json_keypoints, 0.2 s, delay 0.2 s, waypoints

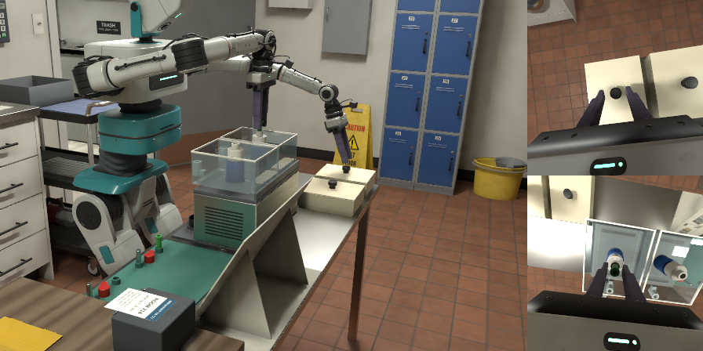R 435 72 312, -1 0 -100, -2 -100 0, 33. L 635 481 118, 34 -1 -94, -2 -100 0, 50. Base. Camera 1041 -1440 687, -34 88 -32, 93 37 3
{"right": {"points": [436.3, 71.5, 432.3, 435.6, 98.3, 312.3, 434.8, 45.0, 312.3]}, "left": {"points": [593.7, 481.3, 231.0, 634.3, 445.6, 118.4, 635.7, 515.5, 118.4]}, "base": [0.0, 0.0, 0.000]}

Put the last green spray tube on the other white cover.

{"right": {"points": [434.3, 71.6, 456.3, 434.6, 98.3, 336.3, 433.8, 45.0, 336.3]}, "left": {"points": [593.6, 481.9, 231.0, 634.0, 445.6, 118.4, 635.9, 515.5, 118.3]}, "base": [-0.4, 0.0, 0.000]}
